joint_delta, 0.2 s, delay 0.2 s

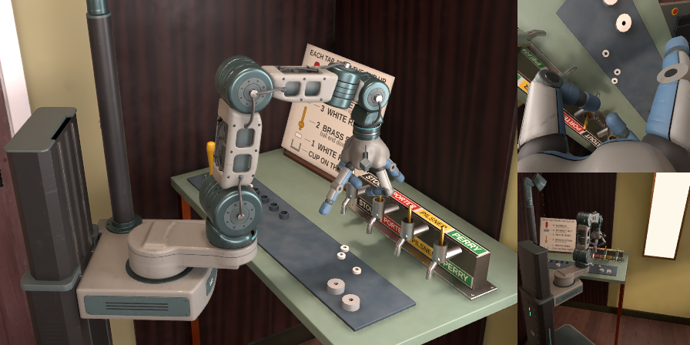R joints 3 -28 1 109 0 71 -106, 518 125 171, 0 0 -100, -65 76 0, 19, tips 0 -20 125, 119 0 142, 0 18 123, -120 0 142. Torso joints 559. Base. Camera 382 -1356 1011, -6 88 -46, 100 6 -2

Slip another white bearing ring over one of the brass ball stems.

R492459487586501428469509t500497503i505500496m500505505r496500496 B500500500
